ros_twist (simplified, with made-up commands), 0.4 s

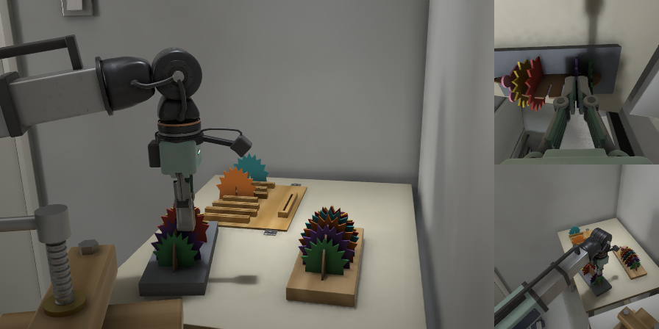R 336 -580 90, 1 1 -100, -98 -22 -1, 2. Base. Camera -369 -871 401, 93 25 -28, 25 -97 -3

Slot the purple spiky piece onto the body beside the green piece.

twist: {linear: {x: 0.000, y: 0.000, z: -0.003}, angular: {x: 0.00, y: 0.00, z: 0.00}}
gripper: {position: 0.005}
cmd_vel: {linear: {x: 0.000, y: 0.000}, angular: {z: 0.000}}
